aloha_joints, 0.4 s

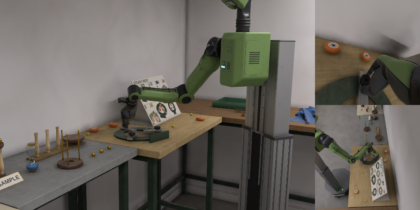R joints 12 37 85 -93 80, 459 -514 40, 0 0 -100, 5 -100 0, 20, tips 16 22 125, 15 69 125, 7 45 69, -10 42 62. Torso joints 812. Base. Camera 1032 1471 537, -35 -92 -18, -93 36 1
[0.217, 0.653, 1.478, -1.625, 1.402, 0.21, 0.016, 0.022, 0.125, 0.015, 0.069, 0.125, 0.007, 0.045, 0.069, -0.010, 0.042, 0.062, 0.812, 0.000, 0.000, 0.000]

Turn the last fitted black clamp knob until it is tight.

[0.220, 0.653, 1.477, -1.626, 1.402, 0.15, -0.004, 0.028, 0.125, 0.034, 0.064, 0.125, 0.007, 0.045, 0.068, -0.010, 0.042, 0.062, 0.812, 0.000, 0.000, 0.000]
